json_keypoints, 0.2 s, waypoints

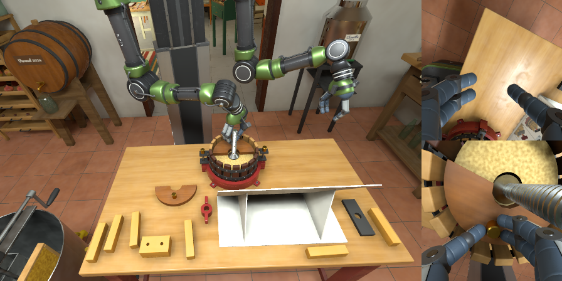R 311 113 123, 7 -10 -99, 29 -95 11, 16, tips 0 -17 145, 12 15 146, -12 18 147. L 382 500 213, 0 0 -100, 100 8 0, 40, tips 0 29 146, 12 -27 147, -12 -28 147. Base. Camera 916 -142 730, -71 18 -68, 28 96 -3
{"right": {"points": [302.8, 125.1, 242.2, 305.7, 130.3, 121.0, 316.1, 96.0, 125.1], "thumb": [0.0, -16.6, 144.9], "index": [11.5, 15.2, 146.0], "middle": [-11.5, 18.0, 146.8]}, "left": {"points": [381.7, 499.1, 333.1, 411.4, 502.1, 213.1, 352.0, 497.2, 213.1], "thumb": [0.0, 29.1, 145.7], "index": [11.5, -27.5, 146.8], "middle": [-11.5, -27.8, 146.6]}, "base": [0.0, 0.0, 0.000]}

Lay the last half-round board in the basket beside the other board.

{"right": {"points": [304.2, 113.0, 265.7, 306.3, 120.1, 144.4, 316.5, 83.2, 148.5], "thumb": [0.0, -18.0, 145.0], "index": [11.5, 17.2, 147.0], "middle": [-11.5, 18.2, 146.8]}, "left": {"points": [382.0, 499.1, 333.0, 411.9, 502.1, 213.0, 352.0, 497.2, 213.0], "thumb": [0.0, 29.3, 145.7], "index": [11.5, -27.8, 146.9], "middle": [-11.5, -27.7, 146.7]}}
